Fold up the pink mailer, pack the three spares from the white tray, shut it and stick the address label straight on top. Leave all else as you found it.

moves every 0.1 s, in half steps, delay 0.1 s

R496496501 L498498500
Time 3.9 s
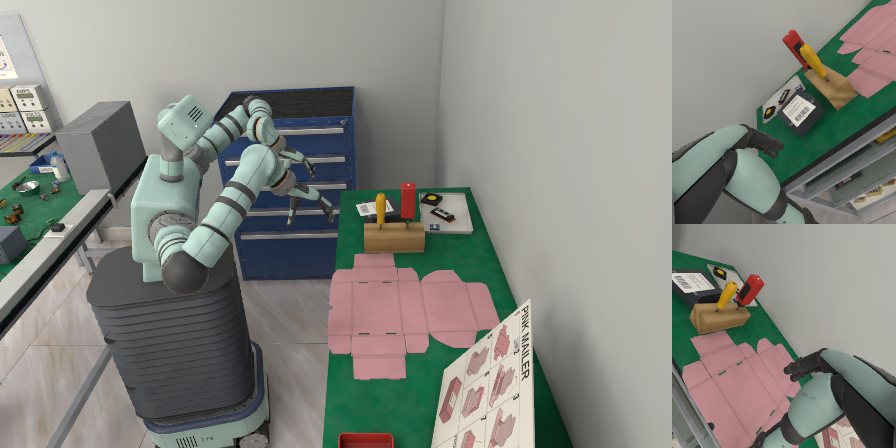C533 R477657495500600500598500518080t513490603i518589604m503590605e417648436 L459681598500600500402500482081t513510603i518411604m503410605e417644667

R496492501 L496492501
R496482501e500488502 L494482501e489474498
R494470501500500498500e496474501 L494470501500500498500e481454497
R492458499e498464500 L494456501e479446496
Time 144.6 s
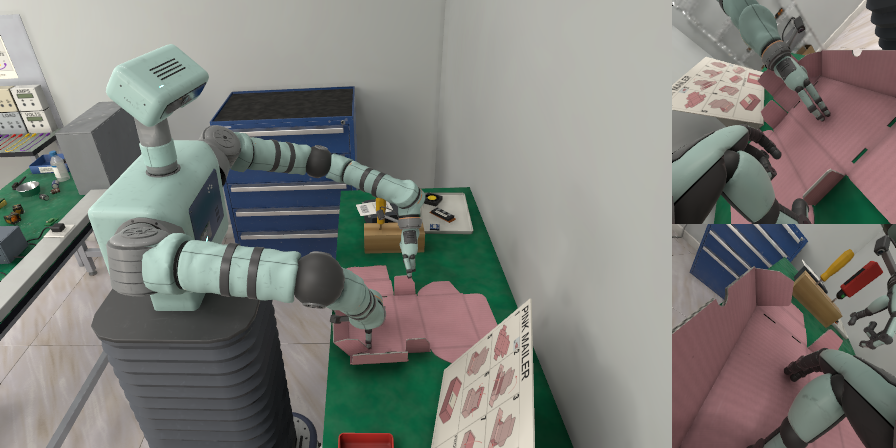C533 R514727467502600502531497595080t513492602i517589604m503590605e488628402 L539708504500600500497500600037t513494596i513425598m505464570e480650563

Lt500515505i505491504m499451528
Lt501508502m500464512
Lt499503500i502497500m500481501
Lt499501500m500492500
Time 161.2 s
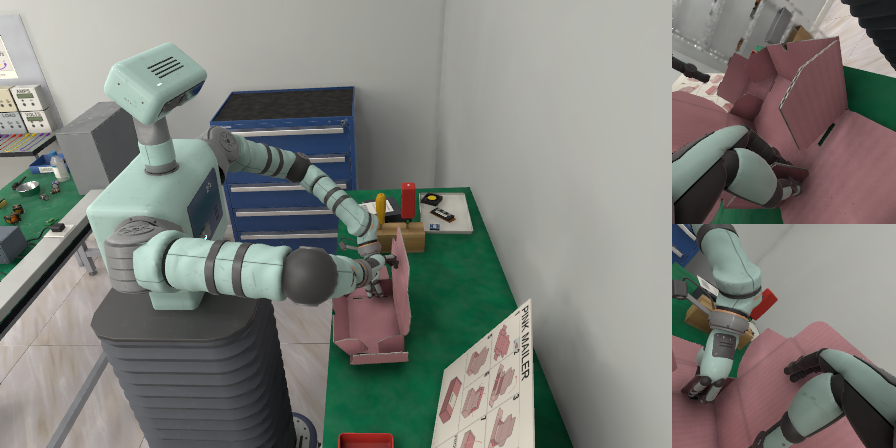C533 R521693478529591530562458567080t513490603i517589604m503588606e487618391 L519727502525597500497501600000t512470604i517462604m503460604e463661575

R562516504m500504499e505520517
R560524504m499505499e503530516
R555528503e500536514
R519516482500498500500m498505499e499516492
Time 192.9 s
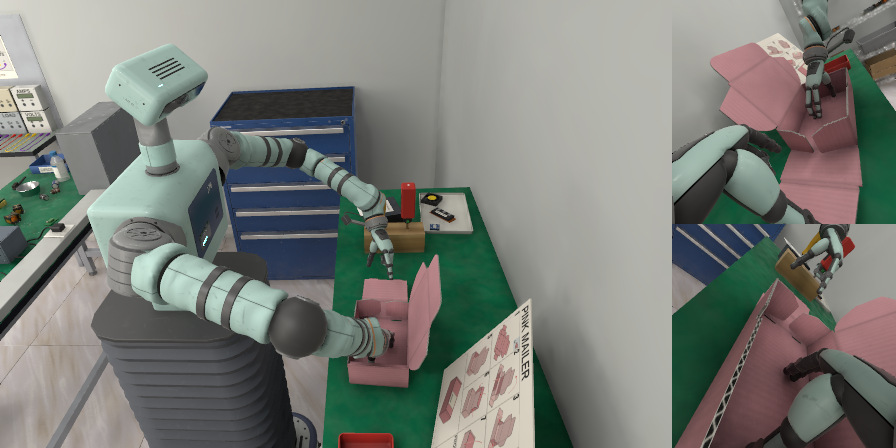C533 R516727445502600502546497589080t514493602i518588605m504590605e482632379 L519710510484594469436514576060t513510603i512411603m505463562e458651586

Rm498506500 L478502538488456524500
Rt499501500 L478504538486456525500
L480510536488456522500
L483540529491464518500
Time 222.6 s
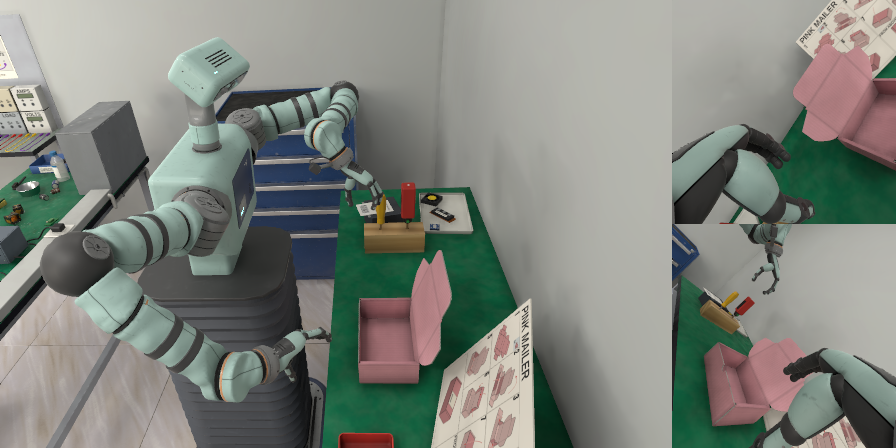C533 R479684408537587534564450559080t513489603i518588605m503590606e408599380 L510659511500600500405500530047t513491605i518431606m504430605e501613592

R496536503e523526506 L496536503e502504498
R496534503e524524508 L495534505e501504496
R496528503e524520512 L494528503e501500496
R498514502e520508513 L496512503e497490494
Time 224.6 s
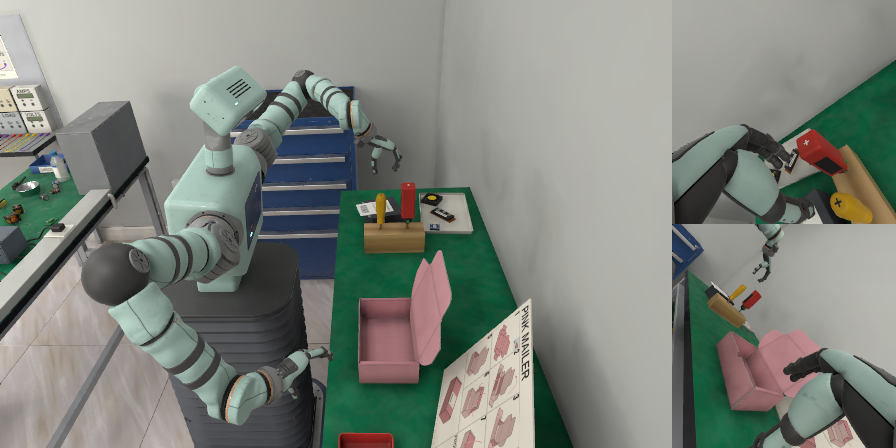C533 R479696408537587534564450559080t513489603i518588605m503590606e417606383 L531662569500600499404500471047t513491605i518431606m504430605e469613627

L578558588502474500500
L581574571502476498500
L582582563502480498500
L581586559502482498500
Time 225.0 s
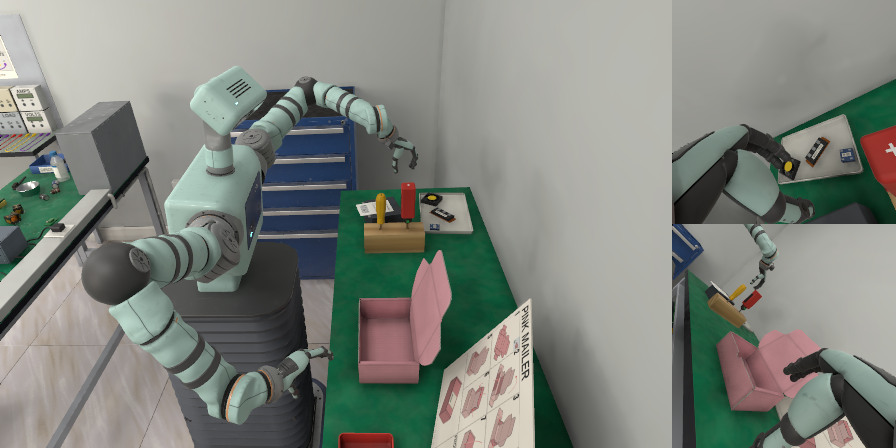C533 R479696408537587534564450559080t513489603i518588605m503590606e417606383 L548674588499600500412499452047t513491605i518431606m504430605e472620627

L583586557501482496500
L582590553502482498500
L583592545502486498500e563554455
L584596528501492496500
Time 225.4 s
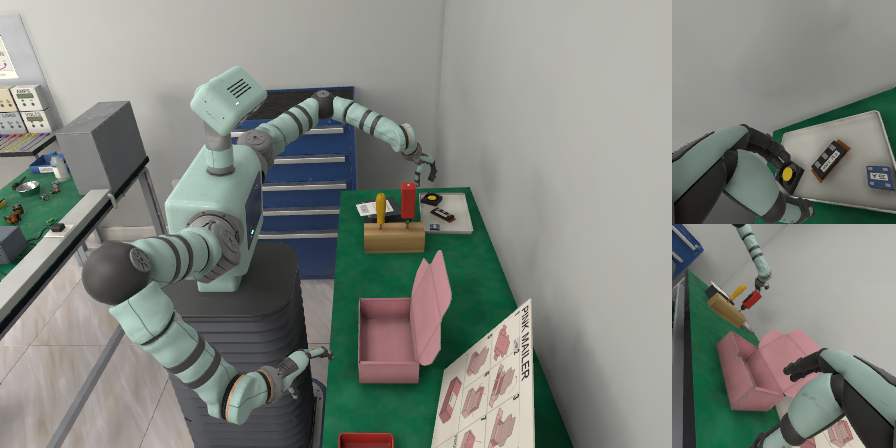C533 R479696408537587534564450559080t513489603i518588605m503590606e417605383 L567693600498600500419498441047t513491605i518431606m504430605e484631621

L577592511501496496500
L545558504
L513518502
hold
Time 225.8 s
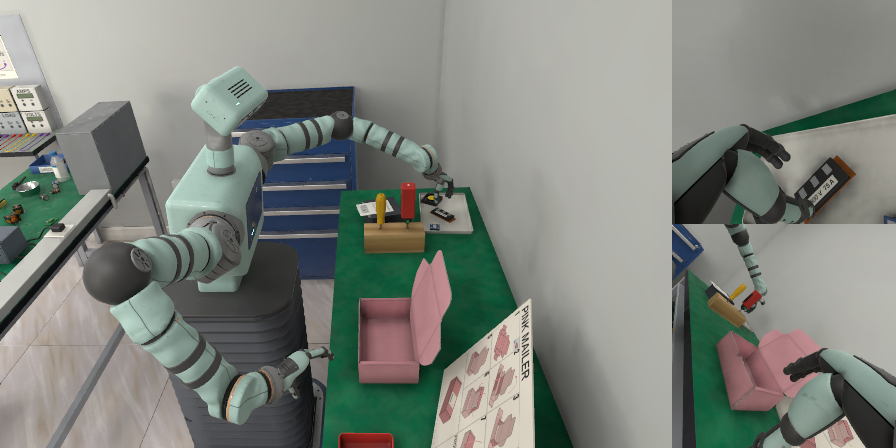C533 R480696408536587534564450559080t513489603i518588605m503590606e417605383 L583711604498600500422499437047t513491605i518431606m504430605e496643610

hold
L498530502500496498500
L502562502500494500500
L502558502
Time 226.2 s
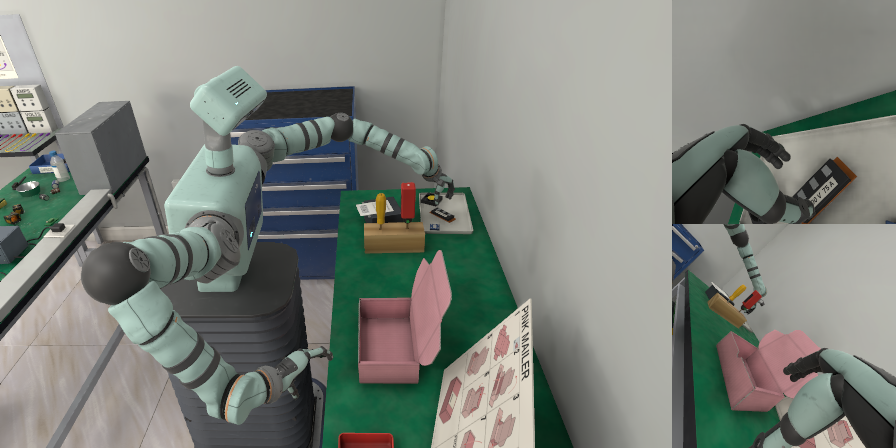C533 R479696408537587534564450559080t513489603i518588605m503590606e417605383 L582714604500600500423500437047t513491605i518431606m504430605e496645609

L500538500
L498528500
R496496501 L496522501
L496512501
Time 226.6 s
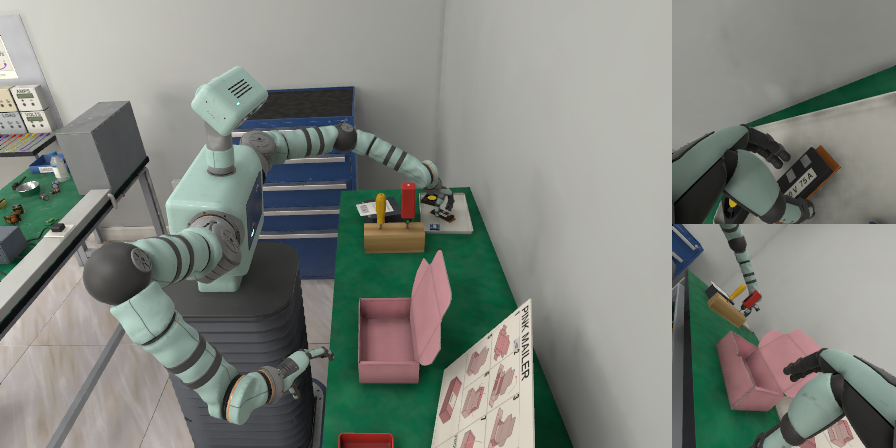C533 R479696408536587534564450559080t513489603i518588605m503590606e417605383 L583725604499600500424499436047t513491605i518431606m504430605e498651606

hold
hold
Lt500497500i500503500m500503500
Lt500491500i500508500m500508500
Lt500488500i500511500m500512500
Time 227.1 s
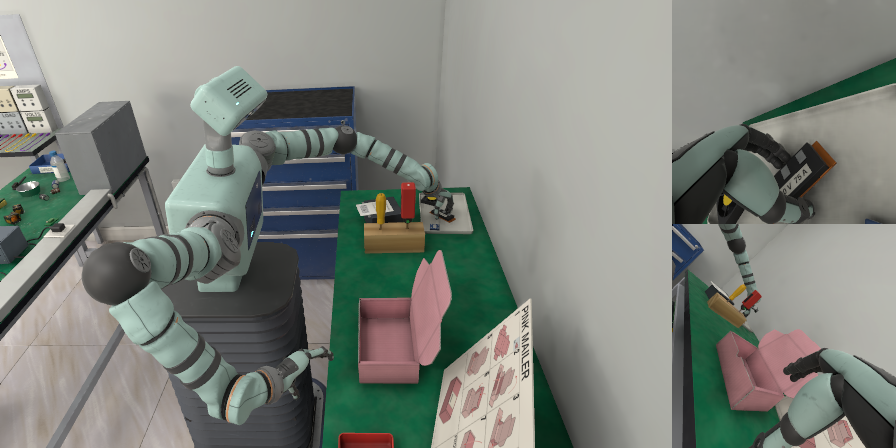C533 R479696408536587534564450559080t513489603i518588605m503590606e417605383 L583727604500600500424500436047t513490605i518431606m504431605e498653605

Lt500494499i500504499m500502499
Lt501487497i500509498m500504499
Lt501480495i500512497m500506498
Lt501480494i500513497m500508498
Lt501480494i499514496m500508498
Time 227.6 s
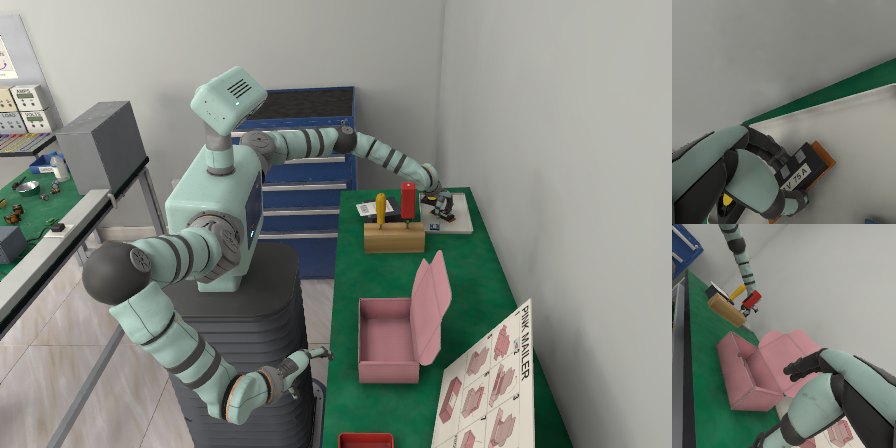C533 R479696408536587534564450559080t513489603i518588605m503590606e417605383 L583727604500600500424500436029t513480604i518439605m504438605e498653605

Li499514496m500508498
Lt502480494
Li500514497m500508498
L496488501
L494442501
L488396500e487434529
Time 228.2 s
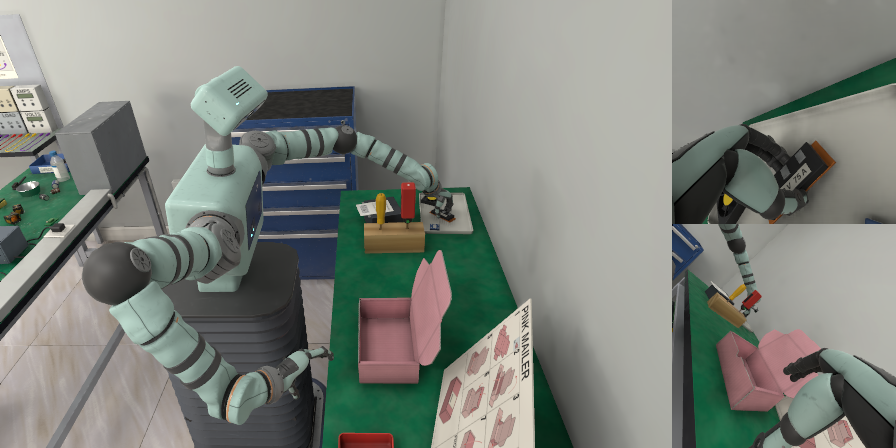C533 R479696408536587534564450559080t513489603i518588605m503590606e417605383 L583726604500600500424500436029t513480604i518440605m503439605e498652606

L463380498
L438384496500504500500
L424394483498514500500
L419404467498524502500
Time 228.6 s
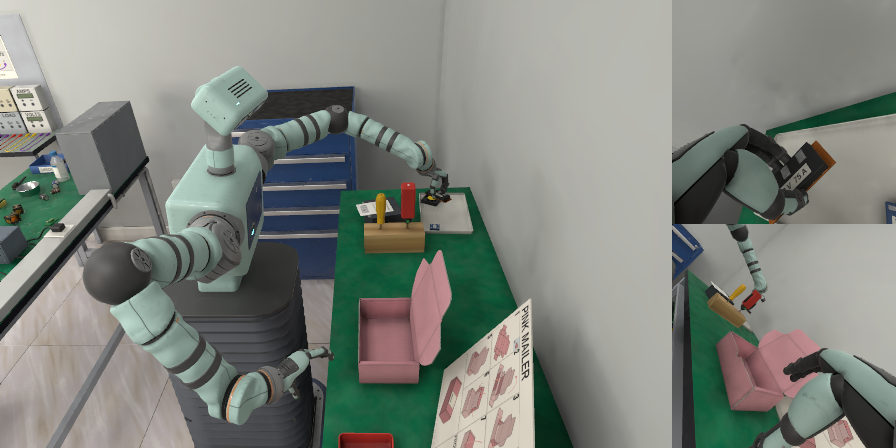C533 R479696408537587534564450559080t513489603i518588605m503590606e417605383 L574701603501600500422501438029t513480604i518440605m503439605e487633620

L418410457500532502500
L418412449498536502500
L418412447498538502500
L417412445498540502500
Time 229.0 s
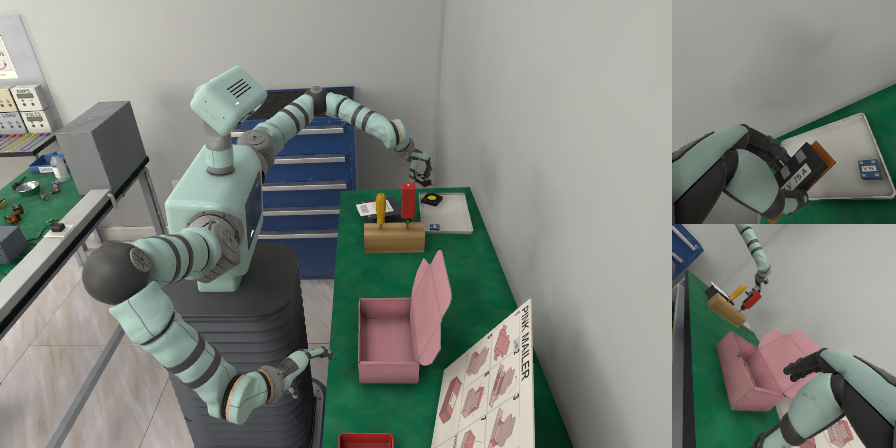C533 R479696408536587534564450559080t513489603i518588605m503590606e417606383 L558684595501600500411501455029t513481604i518440605m503439605e476625627

L419418441498542502500
L419424433500542502500
L425438418500544502500
L432456402499548504500
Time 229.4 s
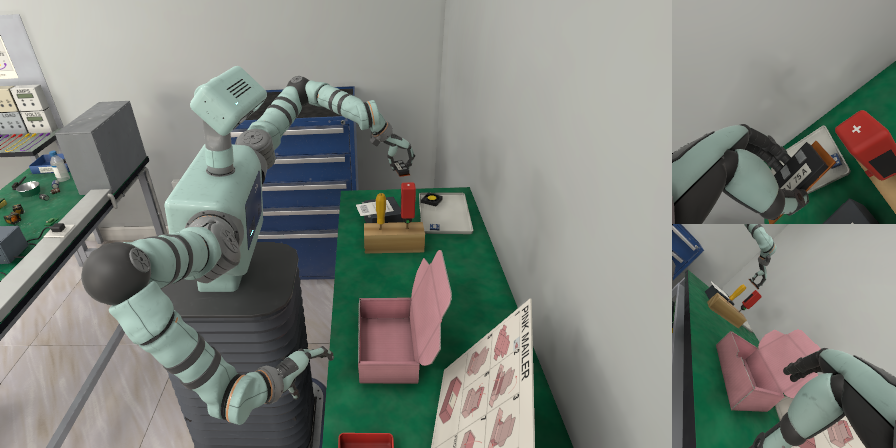C533 R479696408537587534564450559080t513489603i518588605m503590606e417606383 L540667582501600500401502484029t513481604i518440605m503439605e464618631

L443478392499548504500e520486486
L452496385498546502500e541488477
L459510379498544500500e559494467
L465518378498544500500
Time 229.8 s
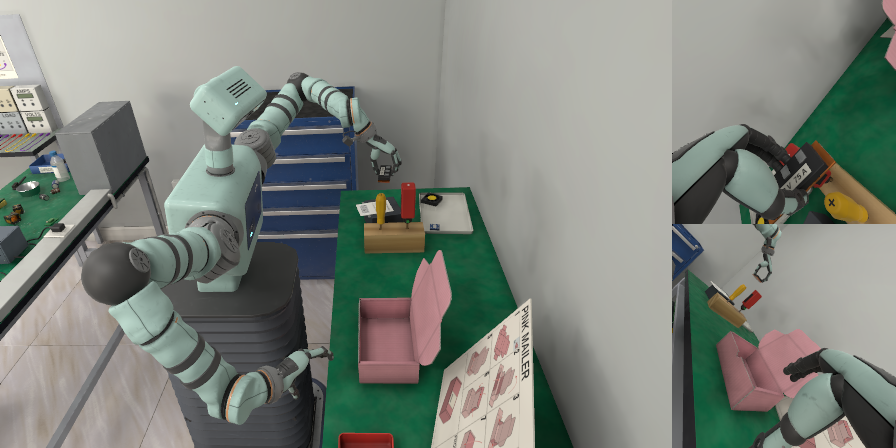C533 R479696408536587534564450559080t513489603i518588605m503590606e417606383 L528662559500600501402500519029t513481604i518440605m503439605e467615629

L467520378498544500500
L469522378498544500500
L471524377498544500500
L477528378498542500500
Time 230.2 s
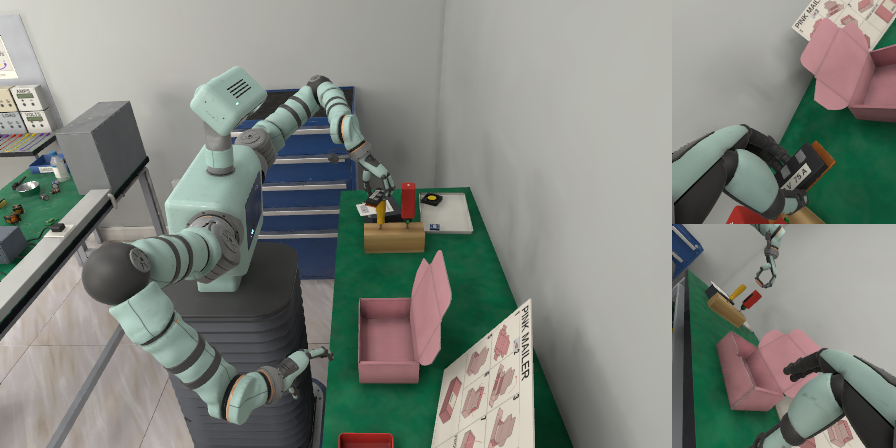C533 R479696408536587534564450559080t513489603i518588605m503590606e417606383 L520667533500600501413500550029t513481604i518440605m503439605e484616617

L483532379498542500500
L489536380498542500500
L498540381498540500500
L502542382498538498500
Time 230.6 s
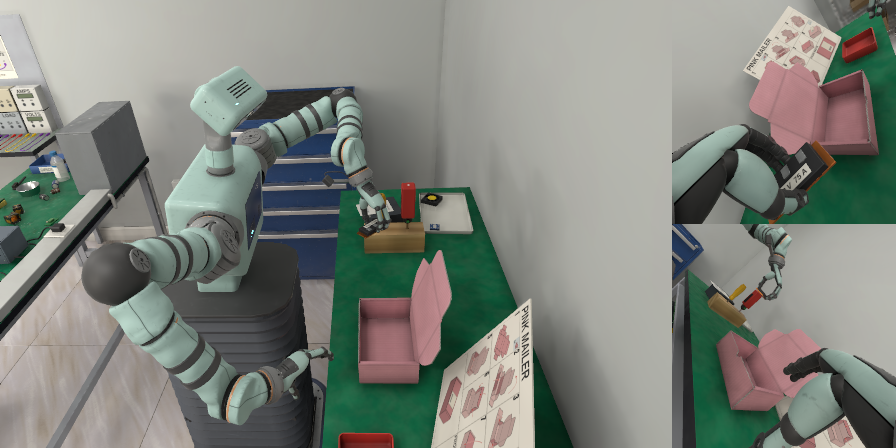C533 R479696408536587534564450559080t513489603i518588605m503590606e417605383 L517674506500600501433499574029t513481604i518440605m503439605e501622598

L504544384498538498500
L506544383498538498500
L508546383496538501500
L509546385496538501500
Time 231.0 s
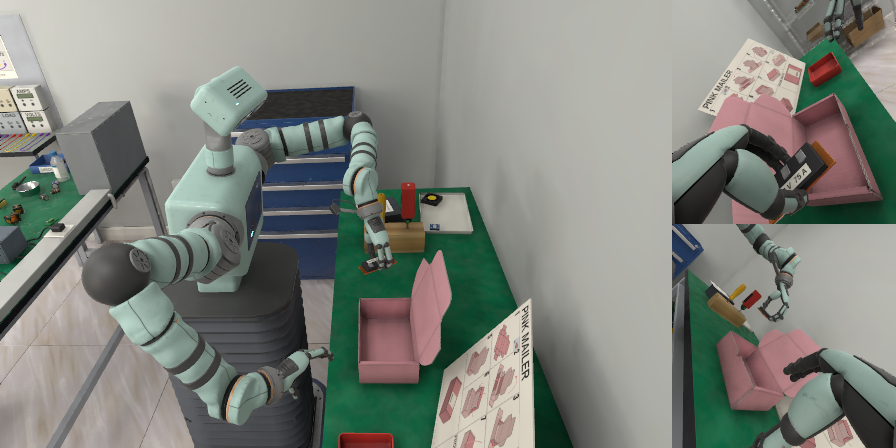C533 R479696408536587534564450559080t513489603i518588605m503590606e417605383 L518686477499600502460498592029t513481604i518440605m503439605e510636569

L509544385498538498500
L507548389497536496500
L504566408495530497500
L501578435496522499500
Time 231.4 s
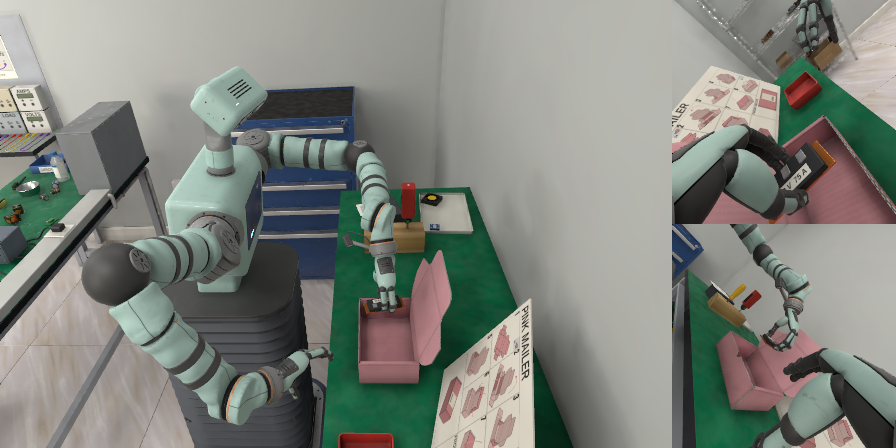C533 R479696408536587534564450559080t513489603i518588605m503590606e417605383 L520698452499600501487499599029t513481604i518440605m503439605e508650545

L500552467
L499516492498502498500
hold
hold
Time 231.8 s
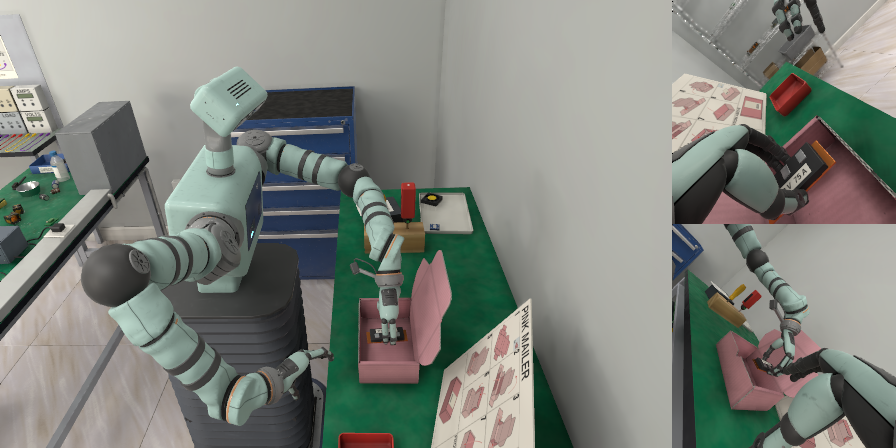C533 R479696408536587534564450559080t513489603i518588605m503590606e417605383 L520707446499600500494500600029t513481604i518440605m503439605e505655540

hold
L498496500
hold
L500494502
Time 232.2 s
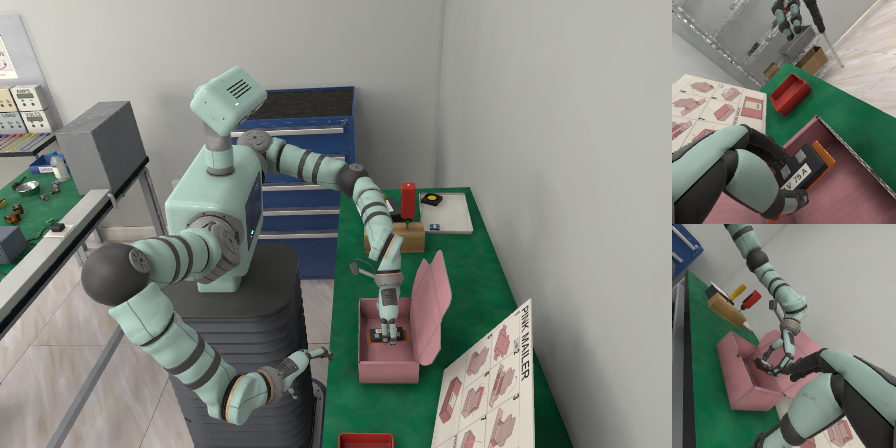C533 R479696408536587534564450559080t513489603i518588605m503590606e417605383 L520707446500600500494500600029t513481604i518440605m503439605e505655540

hold
hold
hold
L496528503
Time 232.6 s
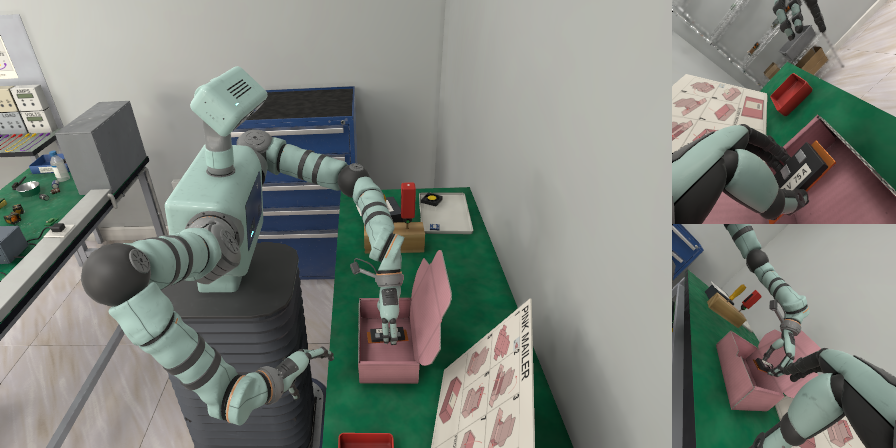C533 R479696408536587534564450559080t513489603i518588605m503590606e417605383 L520707446500600500494500600029t513481604i518440605m503439605e505655540

L498560502
L498572502
L498566502
L496548503
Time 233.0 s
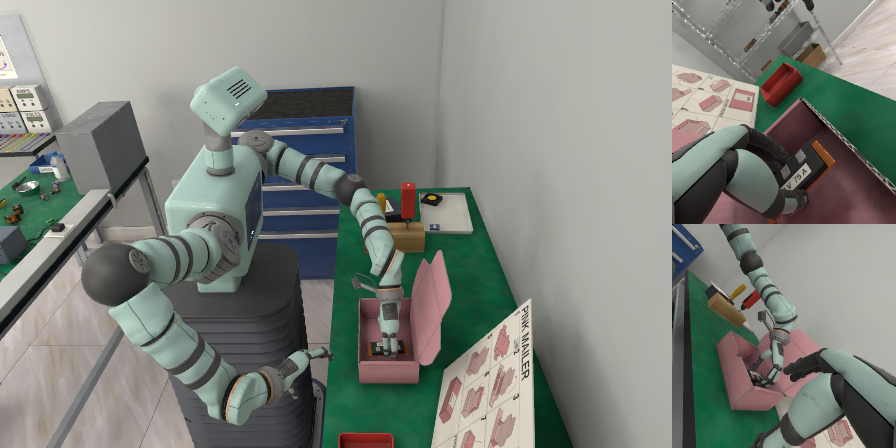C533 R479696408536587534564450559080t513489603i518588605m503590606e417605383 L521722445499600500494500600029t513481604i518440605m503439605e502665538

L496530503
L496512503
hold
hold
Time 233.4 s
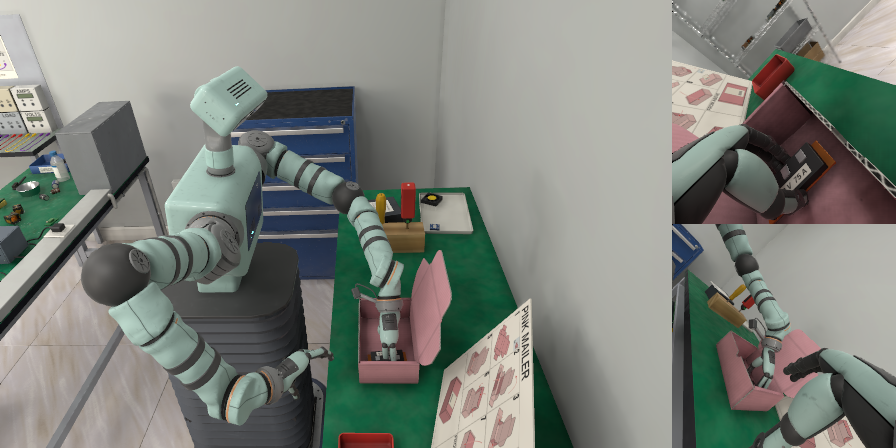C533 R479696408536587534564450559080t513489603i518588605m503590606e417605383 L520727446500600500494500600029t513481604i518440605m503439605e500667538

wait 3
L499494504
hold
L498496502
hold
hold
Lt500490498i499507499m500504499
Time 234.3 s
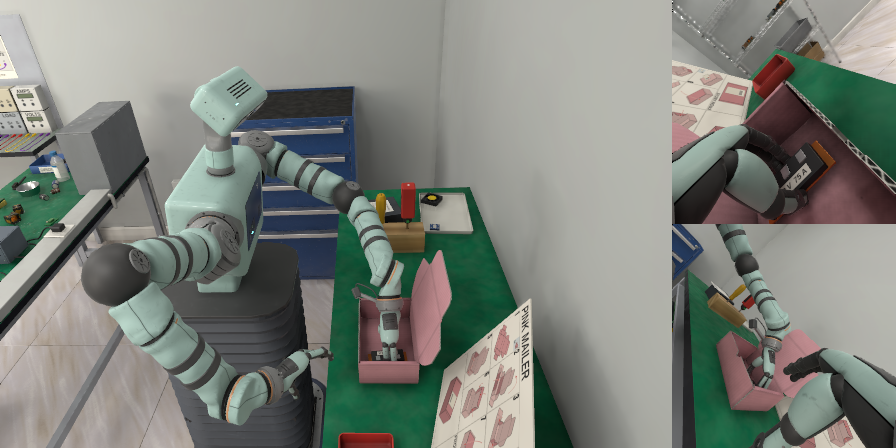C533 R479696408536587534564450559080t513489603i518588605m503590606e417605383 L521727446500600500494500600029t513481604i518440605m503439605e501667538

Lt500501500i500501500m500501500
Li500499500m500499500
Lt500501500i500498500m500498500
Lt500501500i500498500m500497500
Lt500502500i500497500m500497500
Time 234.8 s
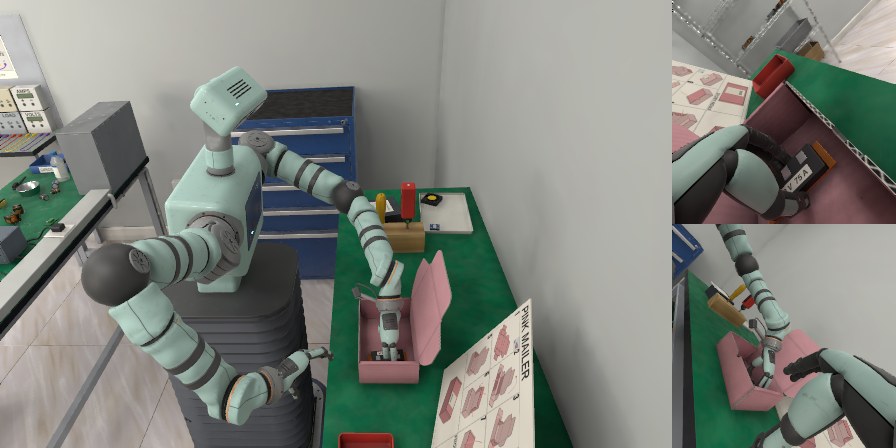C533 R479696408536587534564450559080t513489603i518588605m503590606e417605383 L521726446500600500494500600034t513483605i518437606m503437605e501667538

Lt500508500i500493500m500493500
Lm500495500
hold
Lt500502500
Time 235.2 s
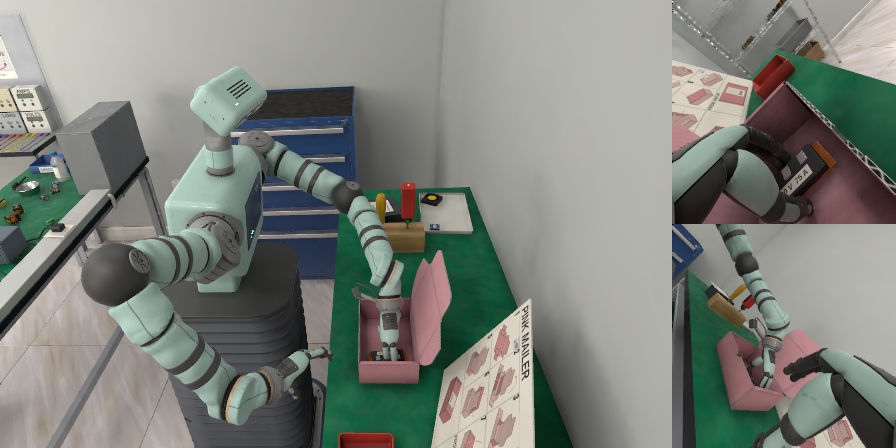C533 R479696408536587534564450559080t513489603i518588605m503590606e417605383 L521726446500600500494500600047t513491605i518431606m503431605e501667538

hold
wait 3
L498440502e515460505
L497382507e529424517
L494368525500492500500
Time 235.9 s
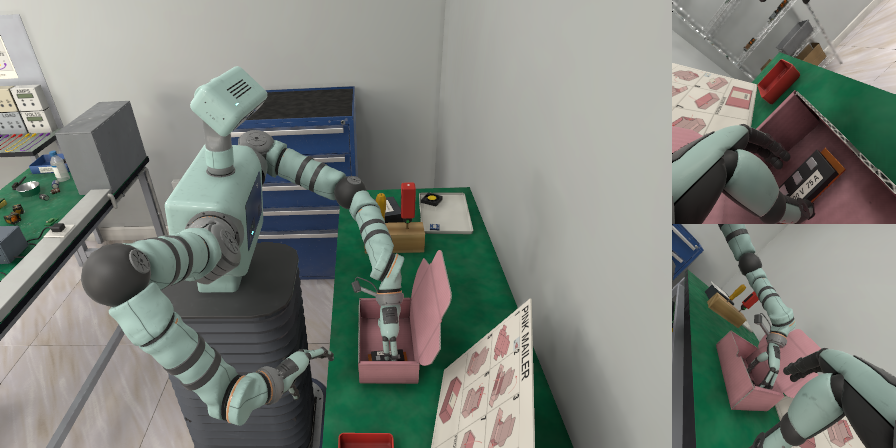C533 R479696408536587534564450559080t513489603i518588605m503590606e417605383 L521714446500600500494500600048t513491605i518431606m503431605e504659540

L492380550500482500500
L490406585500472500500
L487428614500462502500
L487438626500456502500
